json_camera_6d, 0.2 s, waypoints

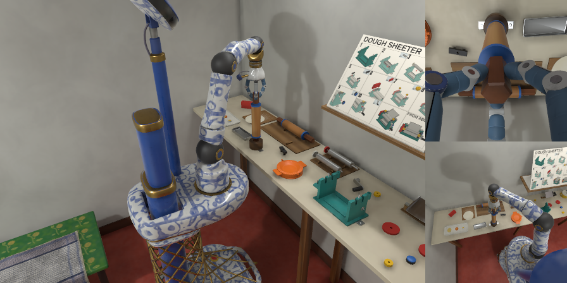R 212 -224 1628, 7 86 51, 8 -52 85, 21, tips 0 -18 146, 17 8 146, -16 10 145. Base. Camera 945, -7 -86 -51
{"arm": {"position": [0.212, -0.224, 1.628], "rotation": [-0.994, 0.024, 0.103, 0.076, -0.515, 0.854], "gripper": 0.021, "thumb": [0.000, -0.018, 0.146], "index": [0.017, 0.008, 0.146], "middle": [-0.016, 0.010, 0.145]}, "base": [0.000, 0.000, 0.000]}

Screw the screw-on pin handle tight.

{"arm": {"position": [0.212, -0.225, 1.628], "rotation": [-0.856, -0.207, 0.474, 0.512, -0.472, 0.718], "gripper": 0.006, "thumb": [0.000, -0.010, 0.142], "index": [0.005, 0.003, 0.140], "middle": [-0.006, 0.003, 0.140]}, "base": [0.000, 0.000, 0.000]}
